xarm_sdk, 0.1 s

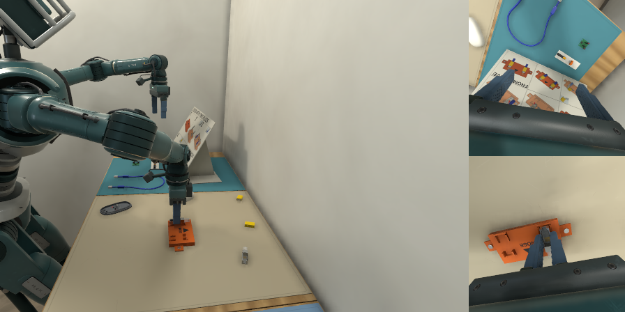R 403 -270 32, 0 1 -100, 31 95 0, 14. L 502 208 274, 0 0 -100, 0 100 0, 110. Base. Camera 99 -1060 508, 51 81 -30, 85 -52 7
right.set_servo_cartesian([402.7, -270.1, 32.0, 179.8, -0.3, 162.2])
right.set_gripper_position(107)
left.set_servo_cartesian([502.3, 208.4, 273.7, -180.0, 0.0, -180.0])
left.set_gripper_position(850)
base.move(0.0, 0.0, 0.0)

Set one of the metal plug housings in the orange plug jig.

right.set_servo_cartesian([402.9, -269.9, 29.8, 179.7, -0.2, 162.2])
right.set_gripper_position(0)
left.set_servo_cartesian([502.4, 208.5, 273.5, -180.0, 0.0, -180.0])
base.move(-0.2, 0.0, 0.0)
